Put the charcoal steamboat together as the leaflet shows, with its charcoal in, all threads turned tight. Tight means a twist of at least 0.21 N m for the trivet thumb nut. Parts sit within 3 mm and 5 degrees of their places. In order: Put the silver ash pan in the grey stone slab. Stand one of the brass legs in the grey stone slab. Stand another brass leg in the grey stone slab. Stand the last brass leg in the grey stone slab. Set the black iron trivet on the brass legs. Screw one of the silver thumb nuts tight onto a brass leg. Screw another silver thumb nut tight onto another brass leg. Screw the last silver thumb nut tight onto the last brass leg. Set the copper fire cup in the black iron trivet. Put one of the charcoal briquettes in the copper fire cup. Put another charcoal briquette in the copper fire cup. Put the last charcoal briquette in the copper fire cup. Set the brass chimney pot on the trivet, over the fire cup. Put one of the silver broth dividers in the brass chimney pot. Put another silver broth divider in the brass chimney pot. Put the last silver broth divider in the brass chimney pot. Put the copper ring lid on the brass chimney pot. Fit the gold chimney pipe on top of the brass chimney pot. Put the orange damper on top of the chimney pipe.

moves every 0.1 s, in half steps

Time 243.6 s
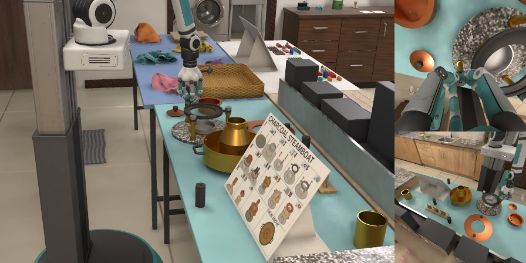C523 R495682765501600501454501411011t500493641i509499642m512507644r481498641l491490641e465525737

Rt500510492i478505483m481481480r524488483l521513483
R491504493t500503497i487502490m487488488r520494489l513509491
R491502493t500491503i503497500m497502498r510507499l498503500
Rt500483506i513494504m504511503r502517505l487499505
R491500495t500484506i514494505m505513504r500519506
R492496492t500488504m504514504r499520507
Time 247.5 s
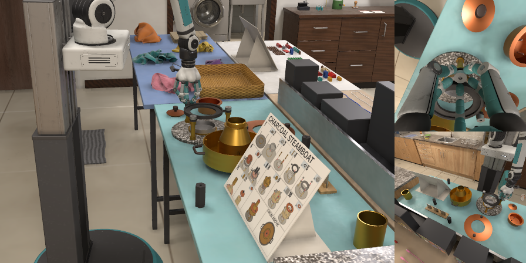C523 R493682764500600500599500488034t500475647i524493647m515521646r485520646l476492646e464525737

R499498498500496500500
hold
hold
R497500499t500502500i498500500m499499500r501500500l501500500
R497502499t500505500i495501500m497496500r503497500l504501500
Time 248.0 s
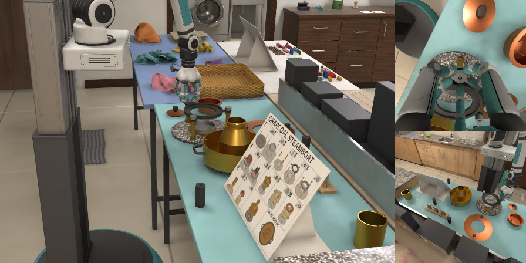C523 R493682764500600500599500488033t500475647i523493647m515520646r485520646l476492646e464525737

hold
R499500498500506500500t500505500i495502500m497496500r502497501l504501500
R499498498500530500500t500505500i495502500m497496500r502497500l504502500
R498498496502558499500t500500499i495502500m497496500r499500500l504502500
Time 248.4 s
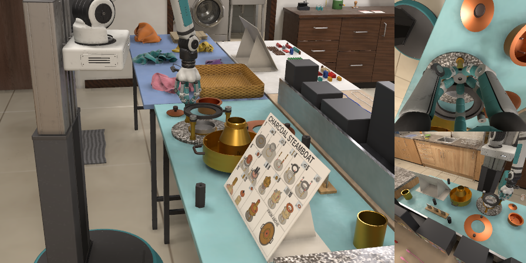C523 R493682764500600500598500480025t500480647i518494647m512517647r488517647l480493647e465525737

R498498496502572499500t500500499i499500499m500500499l505502500
R498500496500574500500t500510495i487505492m492490493r507488493l512503493
R499500498500574500500t500520489i475510482m485479483r515478484l524506483
R499498498500576500500t500526484i466514473m479472475r520472476l533507474
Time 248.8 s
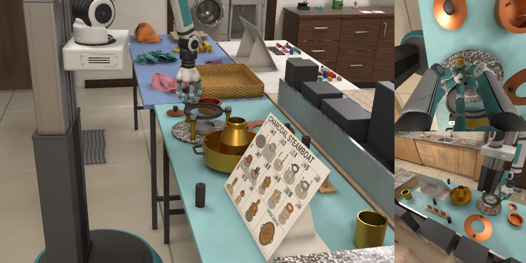C523 R493682764500600500578500438022t500482646i517491647m512515646r489516646l481497647e465525737

R499496498500576500500m477474475r518473477l533503476
R500496500502576499500i468518474m474477476r514472478l531499479
R502496499502576499500i469520474m470480476r510471479l530495480
R499494498500574500500i473522476m470483477r508469479l533491479
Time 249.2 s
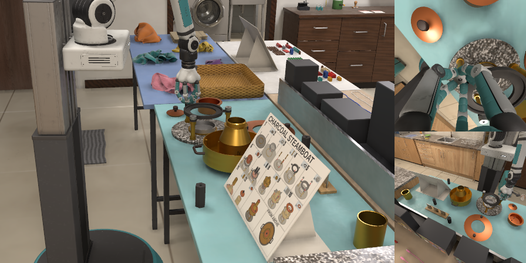C523 R493683765500600501528501404020t500483646i511487645m517506644r497518644l482503644e465525737

R497494497500574500500i477524478m469486478r506467478l534490478
R497494497500576500500i480525480m467489479r504465478l534488479
R498494494500576500500t501523484i482527480r501463477l534486478
R498494494500572500500t501523484i483528480m464491478r498462477l534484478
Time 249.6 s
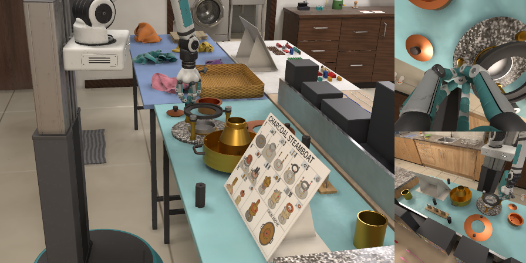C523 R493683765500600500475500403020t500484645i508486644m518504644r502519643l482503644e465526737

R496494495500548500500t501524484i484530481m463492478r497461477l535482478
Rt501524483i484531480m463493478r494460477l535479477
Rt501524483i485532480m465494479l537476476
R493494499t502524483i485533480m465495480
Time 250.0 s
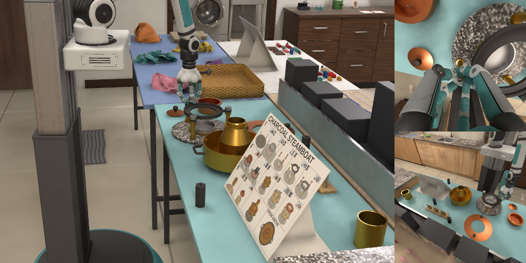C523 R494683764500600501456501410018t500484645i509487644m515505643r503518643l480506644e465525737

Rt501519488i483523483m472496486r500467480l534485480
R493492499t500506497i492504496m491497497r501490496l511498496
R490494502t500501500i495486500m502498500r500504501l502501499
R490494502t500501499m503498500r499505502l502502499
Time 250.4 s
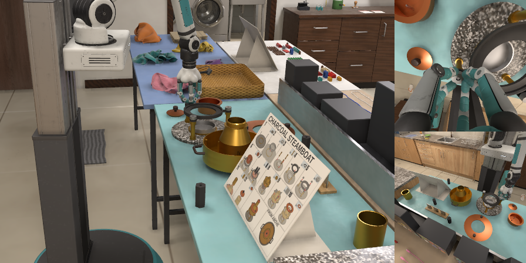C523 R494682764500600500455500411017t500481647i516498646m513508645r504514641l478504646e465525736

R491494499i494490498m503498499r498505502l501501499
R492494497t500501498i497498497r497504501l500500499
Rt500499499i498498497m501500498r496505501l497499500
Rt500494499i506499498m502508500r491505502l494494501
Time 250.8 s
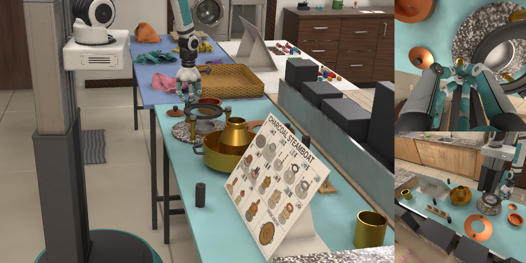C523 R493681764500600500455500411023t500480646i514487646m517507644r502519642l479505644e464524736

Rt500491500i511500500m502514501r487504503l494490502
Rt500491500i513500500m501514502r487502503l497490501
R499496498t500499501i508505502m498507502r491499502l500493501
R499478498i502505502r495498502l501496501
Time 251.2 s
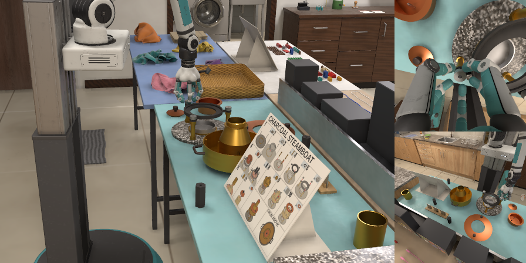C523 R493681764500600500455500411039t500471646i525487645m518521645r488523646l474495646e464524736

R498460496500496500500r497498501
R500458485500472500500l501498500
R501468471500444500500i499501500l501499500
R504478462500422500500
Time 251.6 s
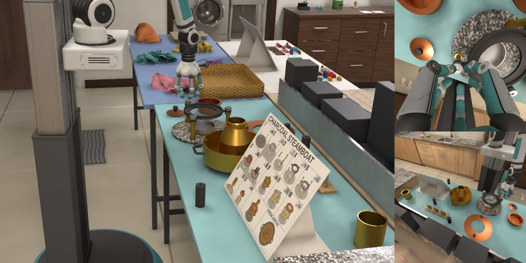C523 R493674761500600500474500403036t500474647i525491647m516521646r485521647l475492647e462518732

R504484457500412500500
R504488453500406500500
R503490451500406500500
R505492450499406498500m499501500
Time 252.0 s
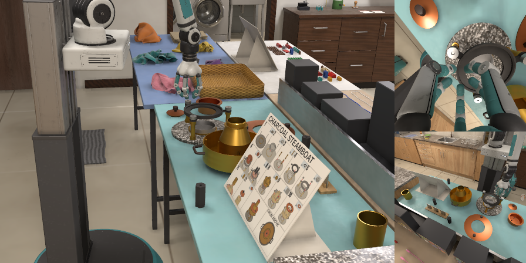C523 R494671752500600500539500408036t500474647i525491647m516520646r485521647l475492647e463515726

R505494450499406498500
R505496450500404500500
R505496450500404500500
R504496448500406500500
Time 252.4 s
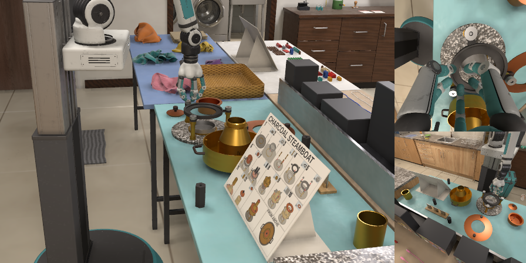C523 R496671741500600500589500455036t500474647i525491647m515521646r485521647l475492647e465513721

R504498448500406500500
R505500450500406500500
R503500449499404498500
R504502448499404498500
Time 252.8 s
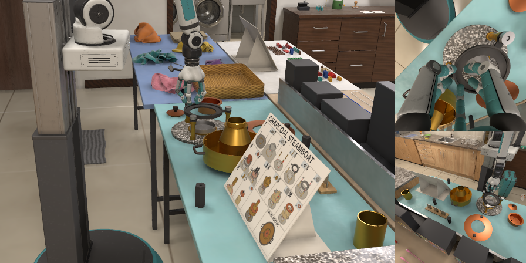C523 R497671731500600501597500522036t500474647i525491647m515521646r485521647l475492647e467512715

R505504450500406500500
R506506452500408500500
R504510457500414500500
R502514462499424498500
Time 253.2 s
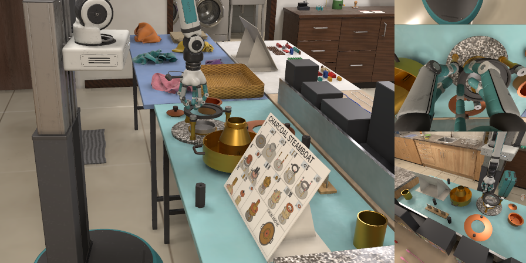C523 R499673721500600501563500578036t500474647i525491647m515521646r485521647l475492647e470513709

R500520474499448498500
R499524487500476500500
R500520494
hold
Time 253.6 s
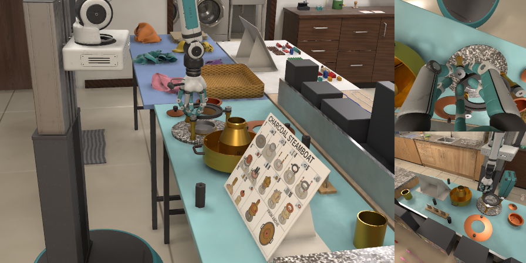C523 R499677718499600501543500590036t500474647i525491647m515521646r485521647l475492647e474516708

hold
hold
R497500499
hold
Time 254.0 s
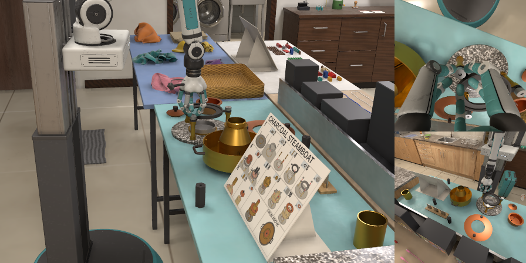C523 R499677718500600501543500590036t500474647i525491647m515521646r485521647l475492647e474516708

hold
hold
R499506498499500498500
R501516497
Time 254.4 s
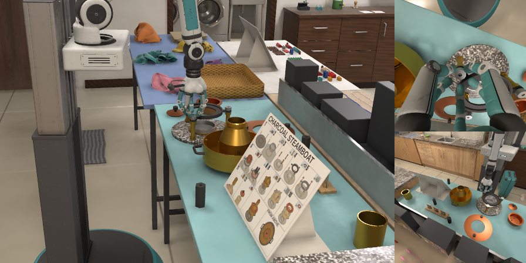C523 R499679718500600500543500590036t500474647i525491647m515521646r485521647l475492647e475517709

R501518497
R499514498
hold
R499502498
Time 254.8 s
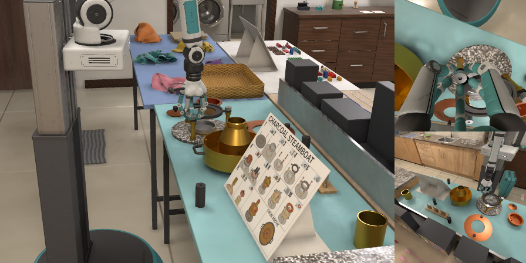C523 R499682718500600500543500590036t500474647i525491647m515521646r485521647l475492647e477520710

R499498498
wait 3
R499500498t500503500i497502500m499498500r502497500l504501500
R499502498t500505500i495502500m498496500r503495500l505501500
Rt500505500
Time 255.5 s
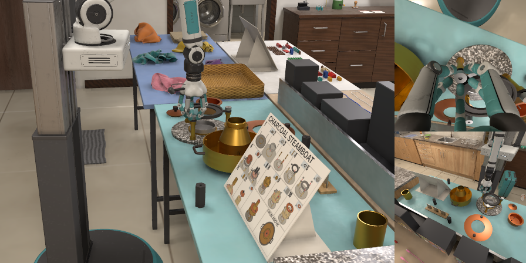C523 R499682718500600500543500590032t500476647i523493647m514520646r486519647l478493647e477520710

R497500497500504500500t500505500i495502500m498496500r503495500l505502500
R497498497500524500500t500505500i495502500m497496500r503495500l505502500
R497498499500544500500t500505500i495502500r503495500l505502500
R499498498500554500500t500501500i498501499m499499500r502498499l502501499
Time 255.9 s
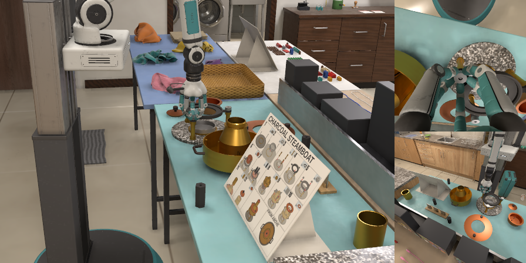C523 R499682718500600500557500582024t500481647i519494648m513517647r489516648l481494648e477520710

R499500498500556500500t500510494i486505491m491489492r509486490l515504491
R499500498500558500500t500519488i474509482m483479483r515476481l526507482
R497498499500558500500t500526483i467512474m479473475r518469473l532509475
R497496499500558500500i469514475m479475477r516468474l532507476
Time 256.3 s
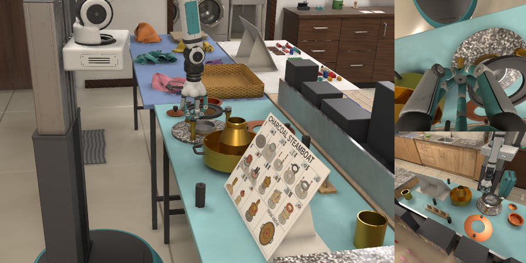C523 R499682718500600500586500552020t500482646i515490646m513513645r494517646l483498646e477520710

R498496496500556500500t500523484i471517476m479477478r513467475l532504477
R498496496502556499500i473519477m478479478r510466475l533500477
R499496498502558499500i474522477m475481479r507465476l533497478
R499494498500558500500i475524477r504463476l533493478
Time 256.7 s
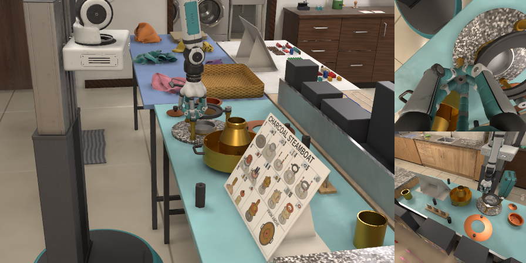C523 R499683718500600500599500513021t500483645i513487645m516509644r499519645l483503645e478521710

R499494498500554500500i476526477m472484479r502462475l534490478
R500494500499536498500t501523485i477528477m471485479r502461475l534488478
Rt501523485i478530477m470486479r501461475l534486478
Rt501523485i477532476m468487478r508465474l533484478
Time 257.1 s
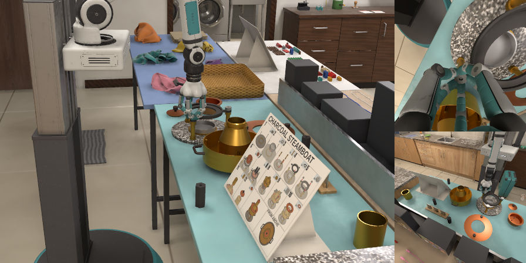C523 R499683718500600499599500489020t500482646i513486645m517509644r491514646l484502645e477521710

R500494500502504499500m467487478l534483477
Rt501523485i478533475m467487478l534482477
R499498498500500500500t501523485m467487478l535480477
Rt501523485m466488478
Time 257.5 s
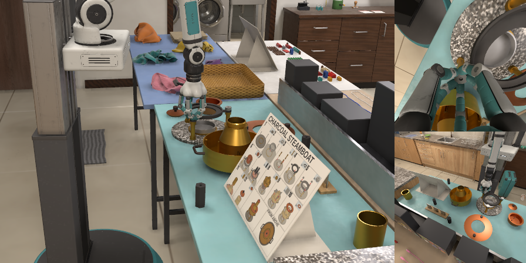C523 R499683718500600499599500489020t500483645i513487645m516510645r490514646l484501645e478521710

hold
Rt501523485m465488477l535481476
hold
Rt501522485i477531476m466488477r513468474l535483476
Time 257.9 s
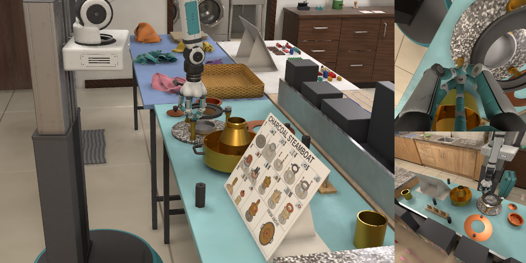C523 R499683718500600499600500490019t500482646i513487645m515511645r489513646l483501645e478521710

Rt500511494i486515490m484490490r508484490l520494490
R498496496t500499500i500499500m501499500r501500500l500501500
Rm501499500r500501500l500501500
Ri501501500m500500499l499500500
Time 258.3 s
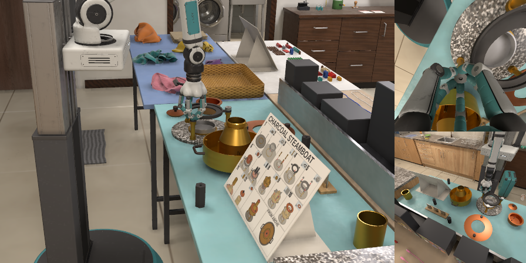C523 R499682718500600499599500489023t500480646i515485646m517511646r489515647l482501646e477520710

R497498499t500500499m499501499r499500499
Rt500499499i501501499m500501499r499500499l499499499
Rt500495500i506501500m501505500r496504500l495497500
Rt500491500i511501500m502510501r494508500l491493500
